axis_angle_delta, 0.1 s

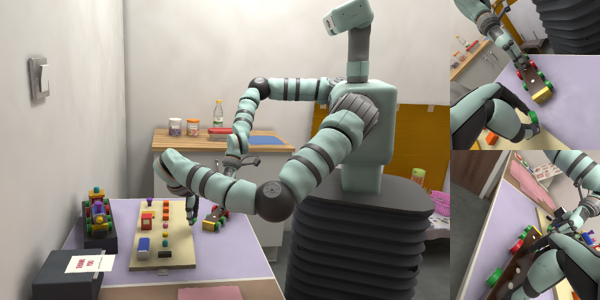R 392 112 38, 0 0 -100, 12 99 0, 57, tips 13 -11 103, 13 82 106, 6 36 62. L 449 290 48, -14 10 -98, -2 99 11, 9, tips 13 -23 105, 13 -53 105, 6 -36 55. Base. Camera 145 1145 517, 24 -93 -27, -96 -26 5

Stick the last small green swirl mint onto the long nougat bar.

right position: -0.1 -0.2 -0.7; rotation: -0.99 0.12 0.01 1.5; gripper: 5.4; thumb: 0.0 0.0 0.0; index: 0.0 -0.6 0.1; middle: 0.0 0.1 -0.1
left position: 0.6 -2.0 -0.5; rotation: 0.00 1.00 -0.08 9.0; gripper: 0.0; thumb: 0.0 -0.7 -0.2; index: 0.1 0.7 -0.2; middle: 0.0 0.0 0.0
base: 0.0 0.0 0.0
